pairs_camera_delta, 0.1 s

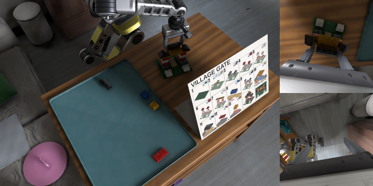R -662 -645 1393, 4 51 86, -56 -70 44, 110. L 163 -235 1087, 5 51 86, -95 29 -12, 73. Base. Camera 1735, -4 -51 -86

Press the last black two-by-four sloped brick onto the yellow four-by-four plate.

R: position x=+0 y=+0 z=+0 rotation rx=+0.1 ry=+0.0 rz=+0.0 | L: position x=-2 y=-12 z=-22 rotation rx=+0.0 ry=-0.3 rz=-0.4 | base forward=+0 left=+0 turn_left=+0.0
